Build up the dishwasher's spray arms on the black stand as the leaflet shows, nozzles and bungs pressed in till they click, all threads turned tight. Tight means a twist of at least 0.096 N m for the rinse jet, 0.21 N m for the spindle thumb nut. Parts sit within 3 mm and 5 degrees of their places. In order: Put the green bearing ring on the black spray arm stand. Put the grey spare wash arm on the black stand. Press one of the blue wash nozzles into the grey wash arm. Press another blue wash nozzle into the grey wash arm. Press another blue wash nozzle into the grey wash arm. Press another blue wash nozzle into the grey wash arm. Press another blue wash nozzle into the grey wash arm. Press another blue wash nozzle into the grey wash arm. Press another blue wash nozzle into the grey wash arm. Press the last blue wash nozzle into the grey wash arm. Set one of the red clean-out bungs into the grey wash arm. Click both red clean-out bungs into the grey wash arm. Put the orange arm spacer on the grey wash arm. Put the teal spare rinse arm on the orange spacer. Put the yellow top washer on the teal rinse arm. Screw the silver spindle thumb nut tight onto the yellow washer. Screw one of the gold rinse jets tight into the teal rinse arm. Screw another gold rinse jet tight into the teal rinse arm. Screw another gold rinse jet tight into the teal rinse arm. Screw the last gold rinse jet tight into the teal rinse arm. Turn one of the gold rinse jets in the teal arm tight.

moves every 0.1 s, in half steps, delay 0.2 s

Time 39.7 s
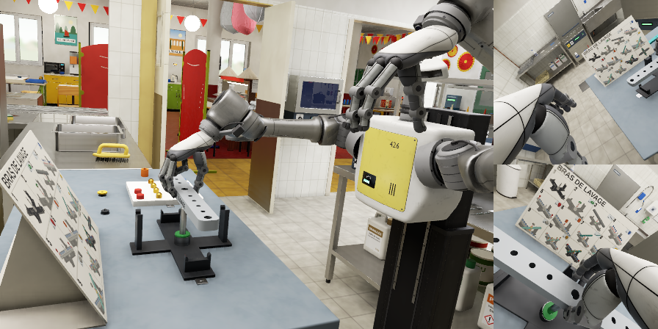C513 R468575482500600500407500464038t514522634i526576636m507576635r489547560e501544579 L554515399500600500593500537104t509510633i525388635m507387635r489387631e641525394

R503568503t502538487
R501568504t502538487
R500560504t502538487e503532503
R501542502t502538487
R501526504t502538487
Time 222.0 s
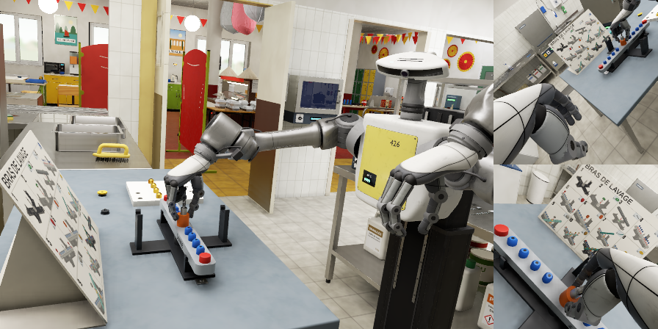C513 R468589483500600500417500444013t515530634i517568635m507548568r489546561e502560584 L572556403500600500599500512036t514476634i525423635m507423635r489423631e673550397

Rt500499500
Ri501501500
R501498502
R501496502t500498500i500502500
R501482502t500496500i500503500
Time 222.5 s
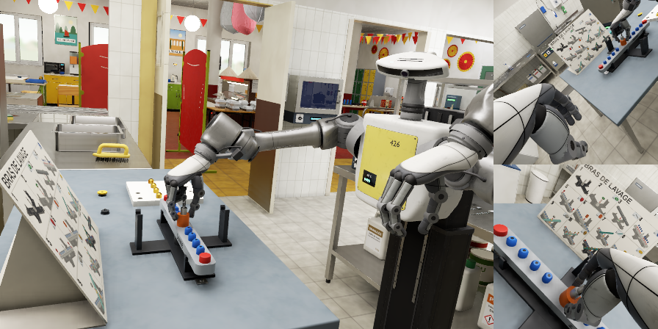C513 R468589483500600500417500445016t515527634i517570635m507548568r489546561e502560584 L572556403500600500599500512036t514476634i525423635m507423635r489423631e673550397

R501466504e496474495
R500450504t500499500i500503500m500499505r500498505
R496440508t500501500i499503500m500498508r500497507
R487452518500502500500m500498508r500498507
R478474527500504500500m500500506r500499505
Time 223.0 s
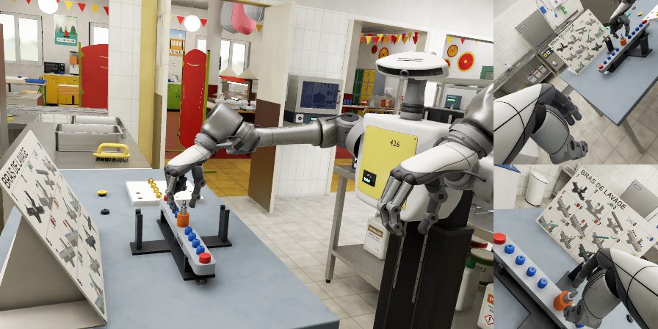C513 R468581483500600500417500445020t514524634i517574635m507547571r489545564e501556583 L572556403500600500599500512036t514476634i525423635m507423635r489423631e673550397

R462500542500506500500m500501504r500500503
R448518556500510500500r500500502
R441530565500512500500
R438536568500512500500m499500501r500500501
R437538566500510500500e501514542
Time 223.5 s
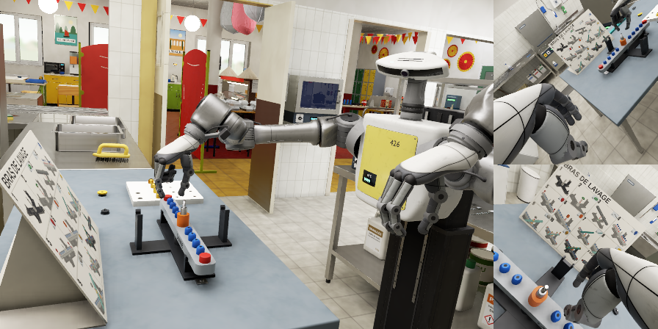C513 R458579493500600500414500450020t514525634i517576635m507547579r489543571e500553589 L572556403500600500599500512036t514476634i525423635m507423635r489423631e673549397

R439542566501510502500m500500501
R444540562499512503500
R449540558498510501500
R456534549500508500500
R467530538501506502500
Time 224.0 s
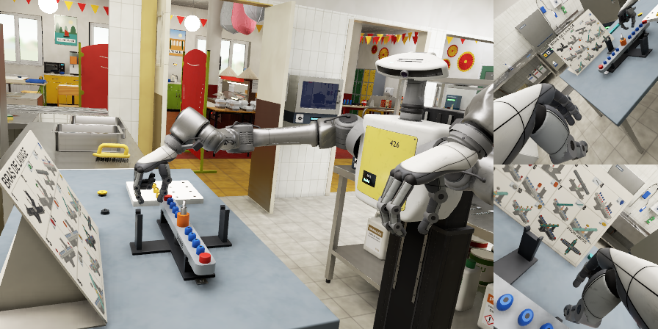C513 R441591510500600500409500459020t514525634i517576635m507547580r489543571e501558600 L572556403500600500599500512036t514476634i525423635m507423635r489423631e673550397

R478522527501504502500
R486516518
R493506511500502500500
hold
hold
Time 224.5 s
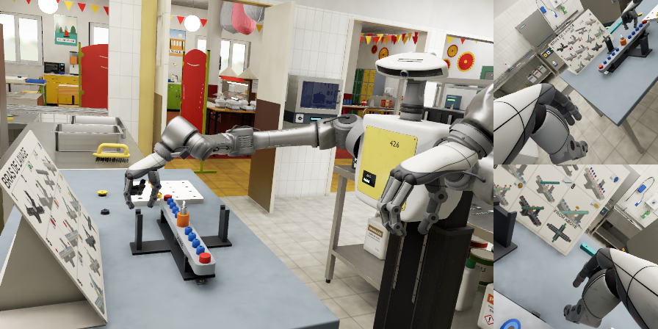C513 R434598518500600500407501463020t514525634i517576635m507547580r489543571e502562604 L572556403500600500599500512036t514476634i525423635m507423635r489423631e673550397

R501498502
hold
B505497500
B514491500
B524483500
B533477500
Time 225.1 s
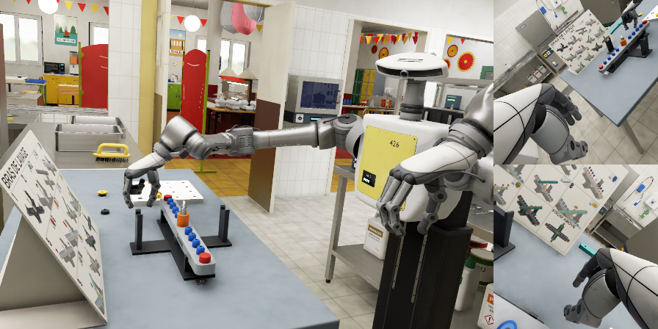C513 R433597518500600501407500463020t514525634i517576635m507547580r489543571e501562604 L571556403500600500599500512036t514476634i525423635m507423635r489423631e672550398

B540472500
B546468500
B550465500
B552464500
B551465499
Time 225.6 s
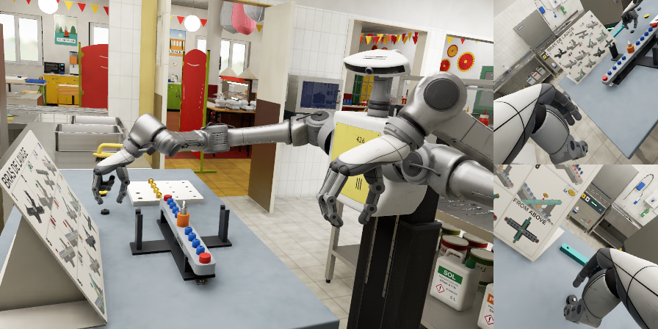C513 R407598524500600500407500463020t514525634i517576635m507547580r489543571e478562609 L545556409500600500599500512036t514476634i525423635m507423635r489423631e650549403

B548467499
B543470500
B537475500
B528481500
B518487500
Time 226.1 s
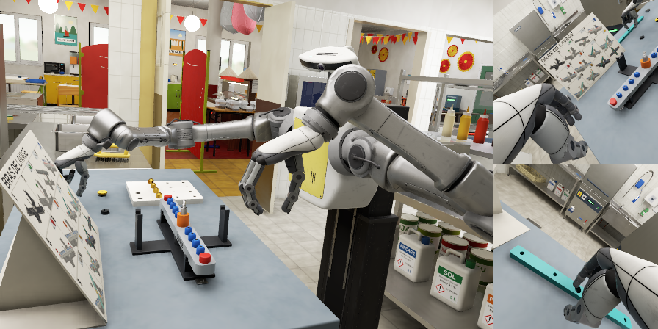C513 R375598532501600500407501463020t514525634i517576635m507547580r489543571e446562617 L514556416501600500599499512036t514476634i525423635m507423635r489423631e618550410

B508494500
hold
hold
hold
hold
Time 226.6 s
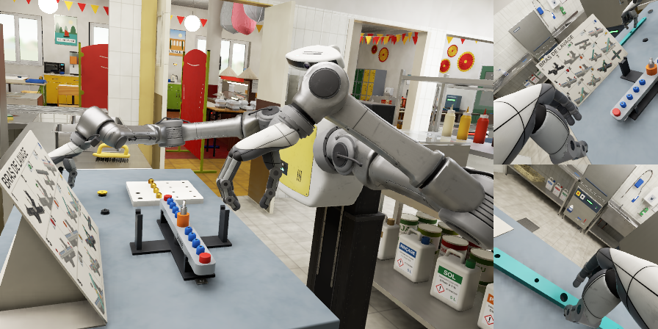C513 R368597534500600500407500463020t514525634i517576635m507547580r489543571e436562620 L507556418500600500599500512036t514476634i525423635m507423635r489423631e608550412

hold
hold
R503496503
hold
hold
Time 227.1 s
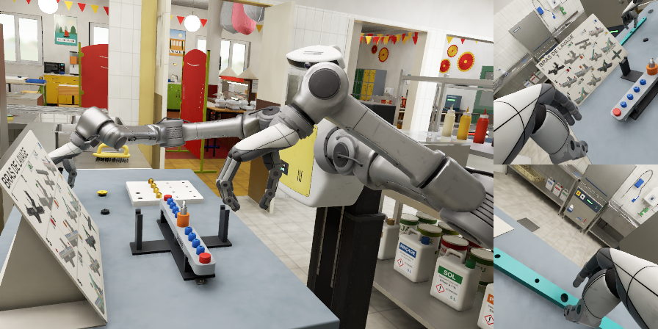C513 R368598533500600500407501463020t514525634i517576635m507547580r489543571e436562619 L507556418500600500599500512036t514476634i525423635m507423635r489423631e607550412

R498506501500496500500
R497516497498492501500
R499526496498494501500
R500532500500496500500
R501530502
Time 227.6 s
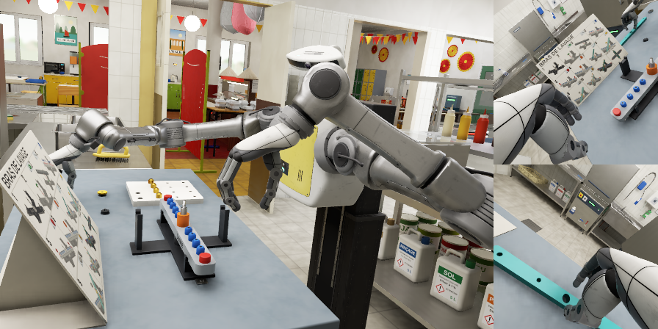C513 R367600533500600500408500460020t514525634i517576635m507547580r489543571e436563619 L507556418500600500599500512036t514476634i525423635m507423635r489423631e608550412

R501520504
R501508504
hold
hold
Rt500501500i499499500
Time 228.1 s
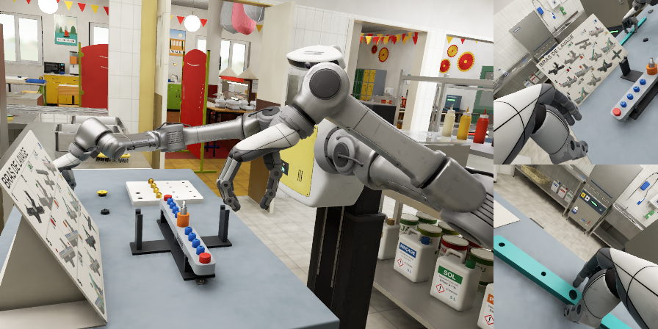C513 R367606533500600500409500459020t514525634i517576635m507547580r489543571e437566619 L507556418500600500599500512036t514476634i525423635m507423635r489423631e608550412

R503498501500502500500t501504500i500495500
Ri500495500
Rt501504500i500495500
Rt501503500i500495500
Rt500503500i500495500
Rt500499500i500498500
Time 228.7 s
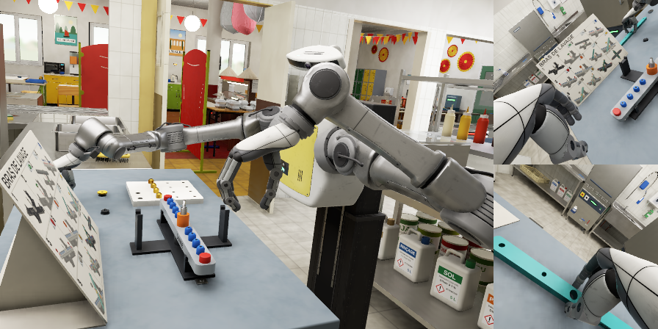C513 R368606532500600500408500460013t515529634i516571636m507547580r489543571e437566619 L507556418500600500599500512036t514476634i525423635m507423635r489423631e608550412

Rt501513496i502486495m500500498r500500499
Rt503527491i505473489m500500496r500500497
R501496504t504537485i507465483
R501480504t504536485m500500497r500500497
R504462505t504536485m500500497r500500497
R515450507t504536484m500500497r500500497
